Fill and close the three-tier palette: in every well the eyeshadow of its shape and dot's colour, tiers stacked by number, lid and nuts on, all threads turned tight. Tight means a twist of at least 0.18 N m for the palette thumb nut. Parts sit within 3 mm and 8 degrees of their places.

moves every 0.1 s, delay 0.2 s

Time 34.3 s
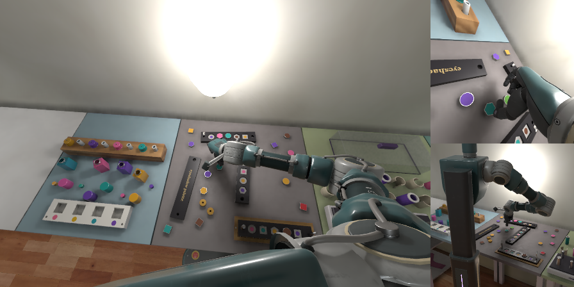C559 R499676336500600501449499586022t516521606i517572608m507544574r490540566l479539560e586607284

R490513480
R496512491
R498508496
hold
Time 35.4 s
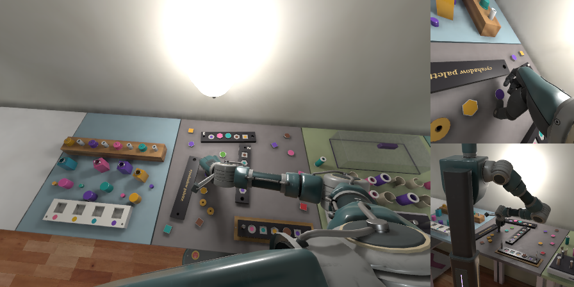C559 R491682322500600501449499586022t516521606i517572608m507544574r490540566l479539560e582614278

R499512500500499500500t500503500i500497500
R499511499t501509500i501492500
R499507499t501510500i501493500
R500504499t500502499i500498499m500500499r500500499l500500499
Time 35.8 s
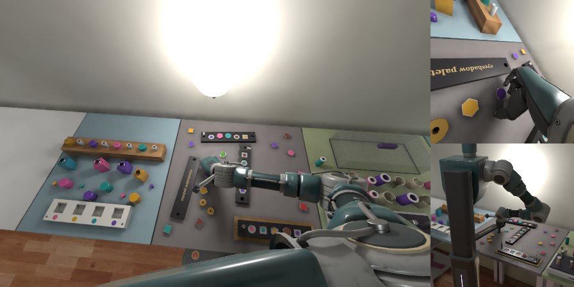C559 R492686322500600501449499586020t516522606i517571608m507544574r490540566l479539560e581615278

Rt500502498i500497498m500500497r500500497l500500497
Rt500503498i501495498l501500497
Ri501496498m500500497r500500497
Rt501506499i501494499m500500497r500500497l501501497
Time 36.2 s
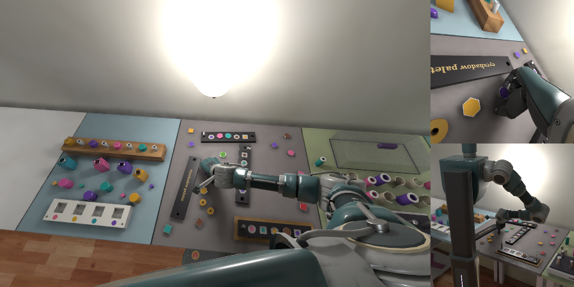C559 R492688322500600501449499586014t517526606i517567607m507544572r490540565l479539558e581615278

Rm500500497
Rm500500497r500500497
Rt501506498i501494498m500500497r500500497l500500498
R499497499m500500497l500500498
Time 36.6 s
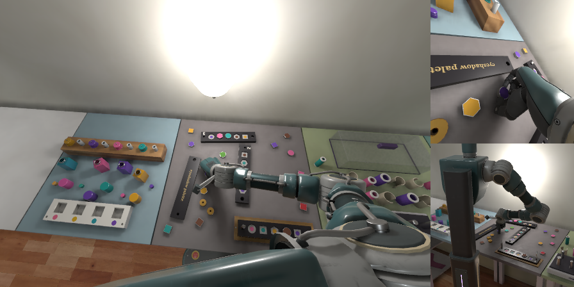C559 R492688322500600501448499586013t517527606i518567608m507544568r491540561l480540555e581615278

R499490499m500500497r499500497l500500498
R500480503
R500470510m500501498r499501498l500501499
R501469523
